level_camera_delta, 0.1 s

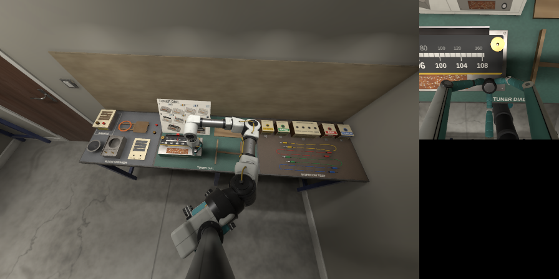R -112 985 419, 0 100 0, 84 0 -55, 27, tips 0 -19 198, 17 11 199, -18 11 199. Base. Head -35 62. Camera 1080, 0 89 46, 100 0 0

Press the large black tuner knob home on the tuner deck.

R500515500500500500499t500530488i458477478m541478480 B500500500 E501500
